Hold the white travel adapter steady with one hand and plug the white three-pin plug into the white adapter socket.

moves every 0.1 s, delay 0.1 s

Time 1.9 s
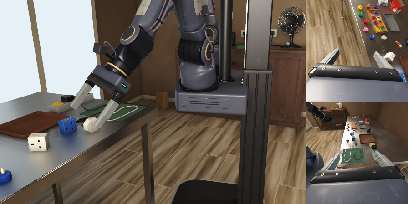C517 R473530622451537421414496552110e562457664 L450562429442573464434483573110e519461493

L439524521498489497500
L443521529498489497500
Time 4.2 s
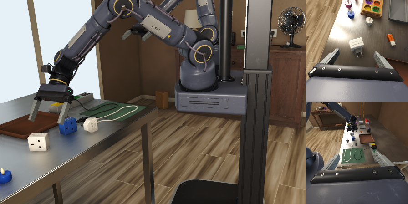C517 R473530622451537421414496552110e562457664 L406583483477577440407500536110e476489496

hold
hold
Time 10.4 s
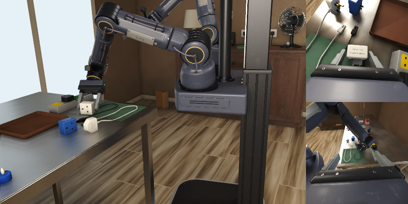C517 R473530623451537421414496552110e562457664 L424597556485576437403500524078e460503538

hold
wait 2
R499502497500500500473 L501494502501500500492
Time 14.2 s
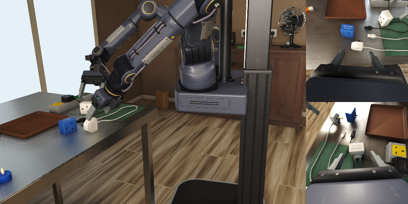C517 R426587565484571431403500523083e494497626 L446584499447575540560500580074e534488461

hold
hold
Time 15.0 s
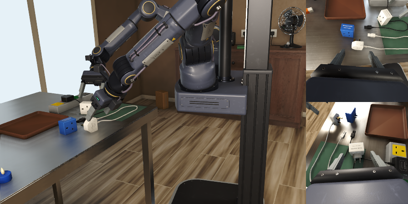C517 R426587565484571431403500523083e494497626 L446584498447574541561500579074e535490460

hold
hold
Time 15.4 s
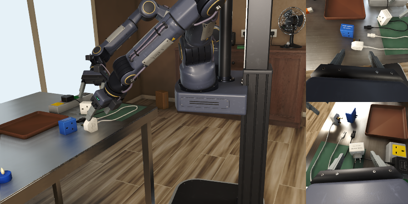C517 R426587565484571431403500523083e494496626 L446584499447574541561500579074e535490460

R500510490 L493510508
R499514486 L490514510
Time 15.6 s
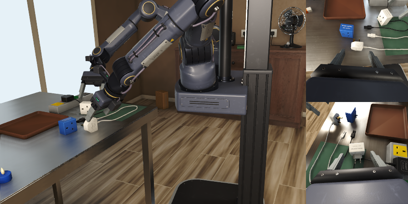C517 R426588564483571431403500523083e494497626 L445586499447574541561500579074e534490460

R499516485 L489516511
R499515486 L489515510
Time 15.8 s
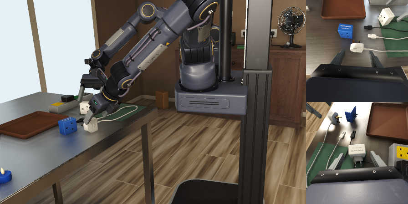C517 R425590561484571431403500523083e492500624 L443588501447574541561500579074e530492459

R499511489 L492511507
R499507492500500500460 L495508505500500500460
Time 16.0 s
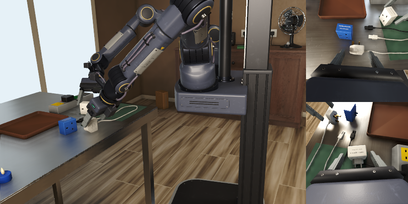C517 R425594557484571431403500523083e491503622 L440592504447574541561500579074e526494459

R500504496500500500460 L497504503500500500460
R501501498500500501460 L499502502500500500460
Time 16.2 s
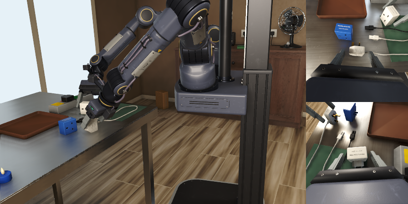C517 R424596556484571431403500523083e491505620 L439594504447574541561500579074e523496458

hold
R501499500500500500460 L501499501500500500460
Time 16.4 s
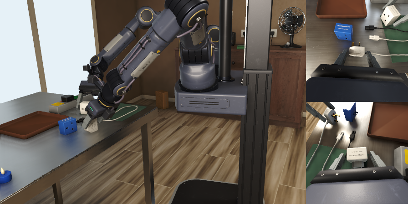C517 R424596556483571432403500523073e491506620 L439595505447574541561500579053e522496458

R501499500499500500460 L501499501500501500460
R501500501500500500460 L501499501500501500490
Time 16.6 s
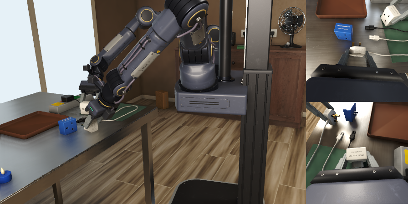C517 R424596555484571432403500523055e491506620 L439594505447574541561500579047e522496458

R501500501500500500490 L501499501500500500490
R501500501500500500490 L501499501500500500490
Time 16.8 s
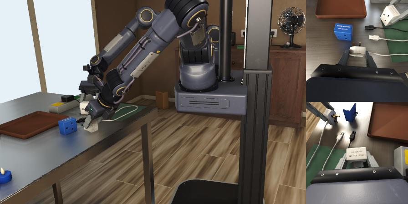C517 R424596555483571431403500523054e491506620 L439595505448574542562500579047e522497458

R501500501500500500490
hold
hold
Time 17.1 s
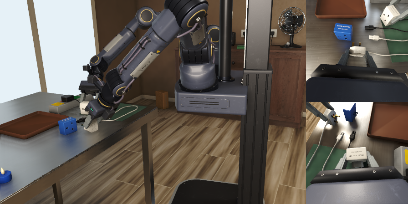C517 R424596555484571431403500523054e490506620 L439595505448574542562500579047e522497458

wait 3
R501497501 L501493501
R501495501 L500486502
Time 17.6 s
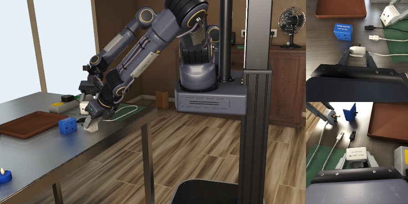C517 R424596555484571431403500523054e490506620 L439594505448574542562500579047e522497458

R502492500 L499474504
R502491501 L498465506
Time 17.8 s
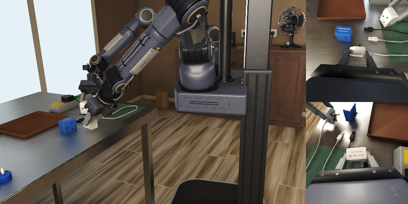C517 R424595556484571431403500523054e491505620 L439591505448574542562500579047e522495459

R501490501 L495460511500505500500
R500491501 L492464515500511501500
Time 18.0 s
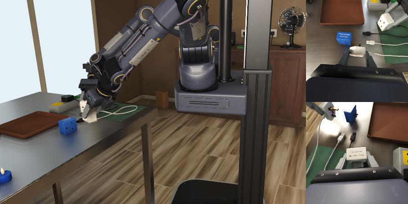C517 R424594556484571431403500523054e491504620 L438584506448575542562500578047e524489462

R501494500 L489476518500517501500
R501496501 L489490517500519500500
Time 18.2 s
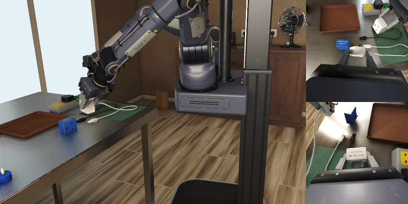C517 R424592556484571431403500523054e492503620 L436577510452574546569500572047e524485465

L489498517500520500500e480521491
L490499516500520500500
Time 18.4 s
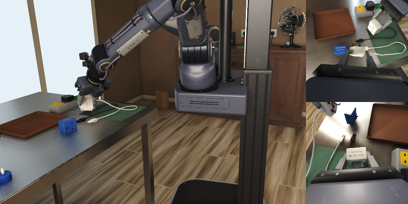C517 R424592556484571431403500523054e492503620 L434576513457574551577500564047e521487464

L491499516500519500500
L491499517500520500500
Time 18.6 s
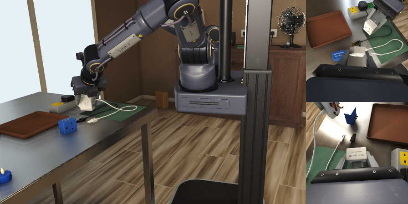C517 R424592556484571431403500523054e492503620 L432576517467574558587500550047e517491463

L491499517500520500500
L490499516500520501500
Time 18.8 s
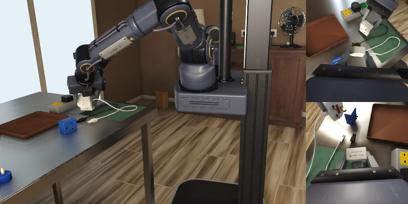C517 R424592556484571431403500523054e492502620 L430576520475574562593500537047e512495462

L490499515500519501500
L491499515500519500500e470523503
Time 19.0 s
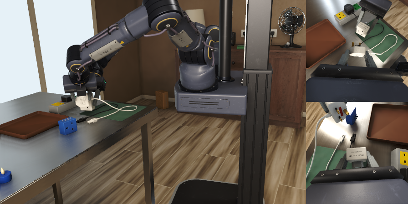C517 R424592556484571431403500523054e492502620 L427576523484574565597500524047e506498463

L491499515500520500500e468522506
L491499516500520500500e467520510
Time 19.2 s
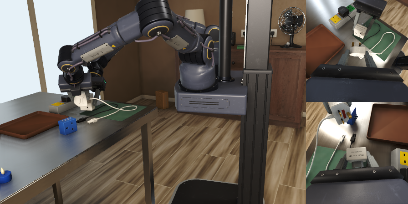C517 R424592556484571431403500523054e492502620 L426576525491574566599500514047e501502463

L491500516500519500500e467519513
L491503517500519500500
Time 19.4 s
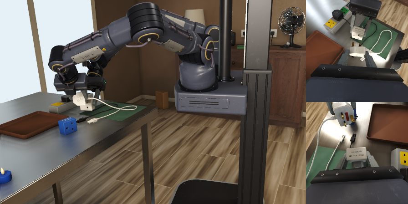C517 R424592556484571431403500523054e492502620 L424576529503574567600500496047e494506466

L493515519500515500500
L495526522499509501500
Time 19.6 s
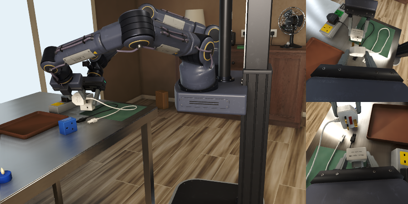C517 R424592556484571431403500523054e492502620 L422577533512574566599500483047e488510469

L498528520500504501500
L500521514
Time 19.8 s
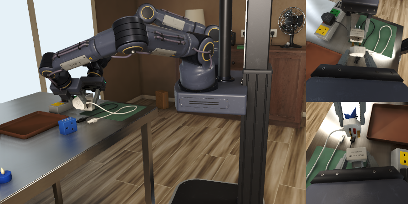C517 R424592556484571431403500523054e492502620 L421583538515574565597500478047e483514472

L501514508500500500500
L501508505
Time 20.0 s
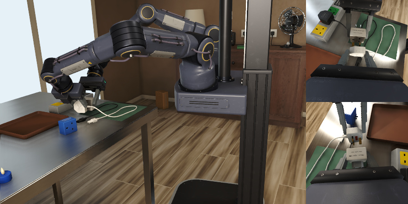C517 R424592556484571431403500523054e492502620 L421588540515574565597500477047e481517473

L500504503
L501502502
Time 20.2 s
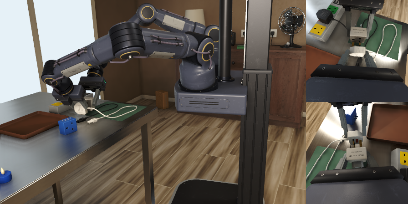C517 R424592556484571431403500523054e492502620 L421589541515574565597500477047e480518473

hold
hold
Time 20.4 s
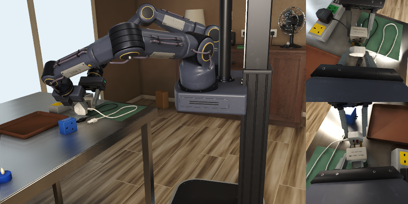C517 R424592556484571431403500523054e492502620 L421590541515574565597500477047e480519474

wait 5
L501498503500501500500
L502498505
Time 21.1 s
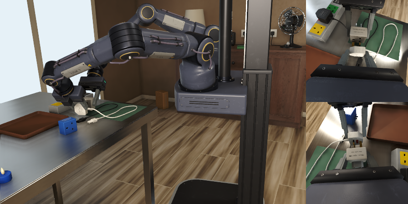C517 R424592556484571431403500523054e492502620 L421590541515574565597500477047e480519474

L502498506500501500500e498504501
L502499504
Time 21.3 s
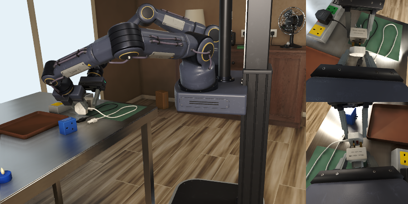C517 R424592556484571431403500523054e492502620 L421589542516574565597500476047e479519474

L502499504
L502499504
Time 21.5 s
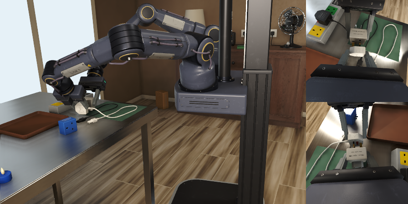C517 R424592556484571431403500523054e492502620 L421590542516574565597500476047e479519474

L502498504
L502498504
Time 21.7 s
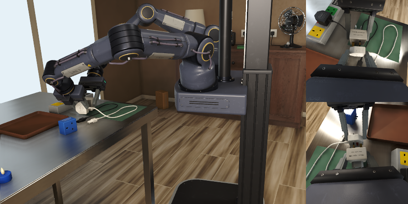C517 R424592556484571431403500523054e492502620 L421590543516574565597500476047e479519474

L502498505
L502499505
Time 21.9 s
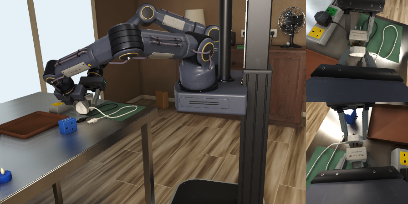C517 R424592556484571431403500523054e492502620 L421589544516574565597500476047e479519474

L502499505
L502499505
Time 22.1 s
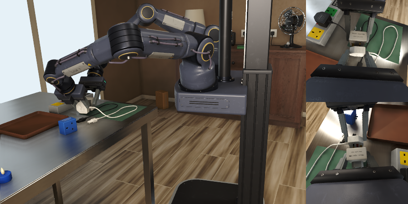C517 R424592556484571431403500523054e492502620 L422589545516575565597500476047e479519474

L502499504
hold
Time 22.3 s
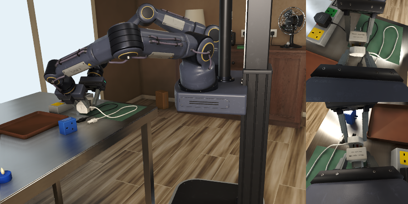C517 R424592556484571432403500523054e492502620 L422589545516575565597500476047e479519475

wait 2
R501499498 L502499505501500500500
R501499497499500500500 L502500508
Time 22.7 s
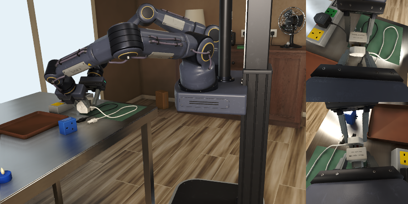C517 R424592556484571432403500523054e492502620 L422589546516574565597500476047e478519475

R501500496 L503500510502501500500
R501499494 L504500511503501499500
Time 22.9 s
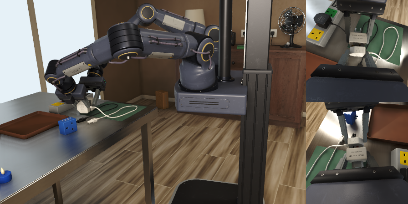C517 R424592556484571432403500523054e492502620 L422590546516574565597500476047e478519475

R500499493 L504499512
R500499492498499501500 L504499513503500499500
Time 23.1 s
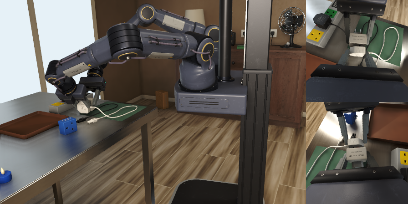C517 R424592556484571432403500523054e492503620 L422590547516574565597500476047e478519475

R500499491 L505499514504501500500
R501499489 L505499516
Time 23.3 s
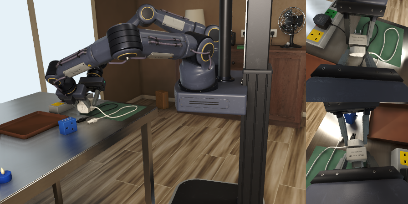C517 R424592556484571432403500523054e492503619 L422590548516574566597500477047e478519475

L505498515504501499500
L505498512
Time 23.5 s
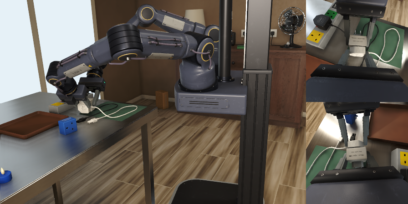C517 R424593556484571432403500523054e491503619 L422590548516573566597500477047e478520475

R502497493 L505497509502501499500
R502497496 L504497506500501500500
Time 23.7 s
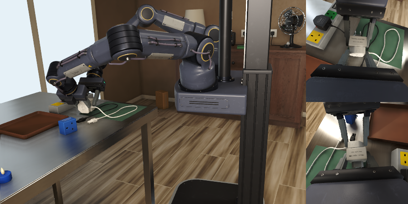C517 R424593556484571432403500522054e491503619 L422590549516573567597500477047e478520475

R502496498499501500500 L503496504499501500500
R502497500500500500500 L502497501499501500500
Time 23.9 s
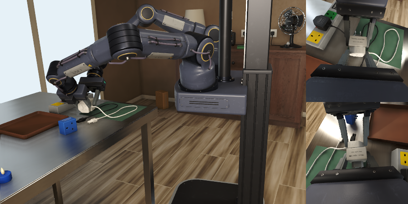C517 R424592556484571431403500523054e492503620 L422590549516573566597500477047e478519475

R502497502501500500500 L501498500499501500500
L501499499
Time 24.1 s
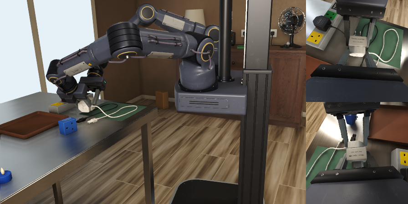C517 R424592556484570431403500523054e492502620 L423589549516574566597500476047e478518475

R502499503 L501499499498500500500
hold
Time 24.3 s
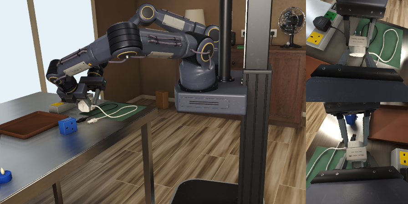C517 R424591556483571431403500523054e492502620 L423589549516574566597500476047e478518475

hold
hold
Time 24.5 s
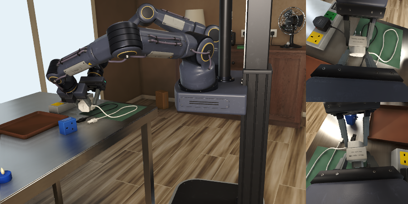C517 R424591556484570431403500523054e492502620 L423589549516574565597500476047e478518475

hold
R501501501 L500502499
R501504500 L501504500499500500500e498507500
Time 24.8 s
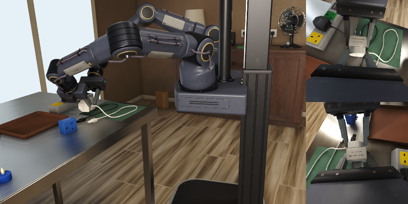C517 R424591556484570431403500523054e492502620 L423589549516574565597500476047e478518475

R501507500 L501507501
R501507501 L501508501500500501500
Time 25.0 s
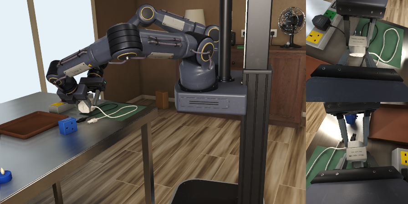C517 R424593556484571431403500523054e492503620 L423590549516574565597500476047e478519475

R501507501 L501508501
R501506500501500500534 L501506501500500500534
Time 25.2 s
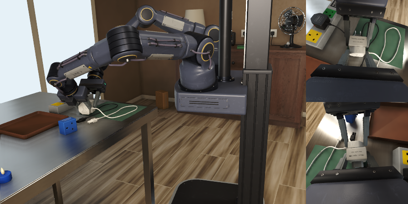C517 R424595556484571431403500523054e491504620 L423592549516574566597500476047e478521475

R501504500501500500500 L501504501
R501502500 L501502501
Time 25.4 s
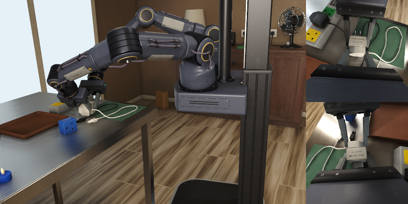C517 R424596556484571432403500523054e491505620 L422594549516573566597500476047e477522475

R502501501
hold
